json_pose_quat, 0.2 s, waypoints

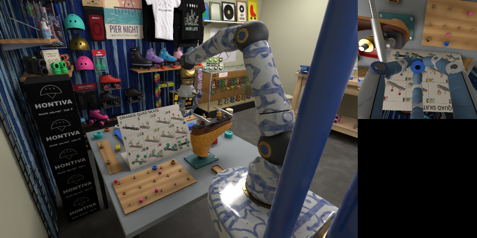R 540 0 1069, 0 1 -100, 41 91 1, 22, tips 0 -18 146, 17 10 146, -16 10 146. Base. Camera -185 500 1424, 77 -49 -40, -53 -85 0
{"arm": {"position": [0.540, 0.000, 1.069], "rotation": [0.000, 0.209, 0.978, 0.006], "gripper": 0.022, "thumb": [0.000, -0.018, 0.146], "index": [0.017, 0.010, 0.146], "middle": [-0.016, 0.010, 0.146]}, "base": [0.000, 0.000, 0.000]}

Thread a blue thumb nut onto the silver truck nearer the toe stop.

{"arm": {"position": [0.540, -0.063, 1.093], "rotation": [-0.001, 0.283, 0.959, 0.002], "gripper": 0.007, "thumb": [0.000, -0.007, 0.141], "index": [0.003, 0.002, 0.139], "middle": [-0.002, 0.001, 0.139]}}
